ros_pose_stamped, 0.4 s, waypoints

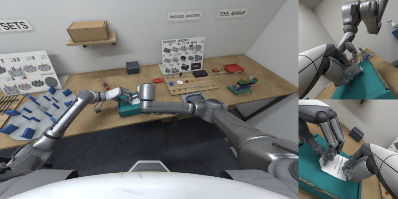R 563 59 84, 8 3 -100, 97 25 8, 0, tips 19 49 131, 27 57 136, 6 48 132, -11 55 131. L 546 134 98, 20 -67 -72, -20 69 -70, 8, tips 17 -39 133, 25 -62 134, 6 -62 134, -11 -60 132. Base. Head 0 52. Camera 128 2 622, 62 0 -78, 0 -100 0
right_pose: {position: {x: 0.5628, y: 0.0592, z: 0.0845}, orientation: {x: 0.613, y: 0.789, z: 0.037, w: 0.021}}
right_gripper: {position: 0.0000}
right_thumb: {thumb_x: 0.0185, thumb_y: 0.0489, thumb_z: 0.1310}
right_index: {index_x: 0.0266, index_y: 0.0570, index_z: 0.1361}
right_middle: {middle_x: 0.0058, middle_y: 0.0482, middle_z: 0.1317}
right_ring: {ring_x: -0.0111, ring_y: 0.0554, ring_z: 0.1315}
left_pose: {position: {x: 0.5459, y: 0.1335, z: 0.0981}, orientation: {x: -0.132, y: 0.917, z: -0.372, w: 0.055}}
left_gripper: {position: 0.0076}
left_thumb: {thumb_x: 0.0167, thumb_y: -0.0386, thumb_z: 0.1331}
left_index: {index_x: 0.0246, index_y: -0.0623, index_z: 0.1339}
left_middle: {middle_x: 0.0060, middle_y: -0.0624, middle_z: 0.1342}
left_ring: {ring_x: -0.0111, ring_y: -0.0603, ring_z: 0.1315}
base: {forward: 0.0000, left: 0.0000, turn_left: 0.000}
head: {pan: 0.001, tilt: 0.900}

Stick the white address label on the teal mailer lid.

right_pose: {position: {x: 0.5623, y: 0.0567, z: 0.0738}, orientation: {x: 0.614, y: 0.789, z: 0.028, w: 0.020}}
right_thumb: {thumb_x: 0.0182, thumb_y: 0.0455, thumb_z: 0.1316}
right_index: {index_x: 0.0266, index_y: 0.0568, index_z: 0.1371}
right_middle: {middle_x: 0.0067, middle_y: 0.0536, middle_z: 0.1352}
right_ring: {ring_x: -0.0111, ring_y: 0.0560, ring_z: 0.1315}
left_pose: {position: {x: 0.5508, y: 0.1187, z: 0.1041}, orientation: {x: -0.133, y: 0.917, z: -0.372, w: 0.054}}
left_gripper: {position: 0.0070}
left_thumb: {thumb_x: 0.0166, thumb_y: -0.0392, thumb_z: 0.1330}
left_index: {index_x: 0.0246, index_y: -0.0617, index_z: 0.1339}
left_middle: {middle_x: 0.0060, middle_y: -0.0625, middle_z: 0.1342}
left_ring: {ring_x: -0.0111, ring_y: -0.0604, ring_z: 0.1315}
base: {forward: -0.0001, left: -0.0001, turn_left: 0.000}
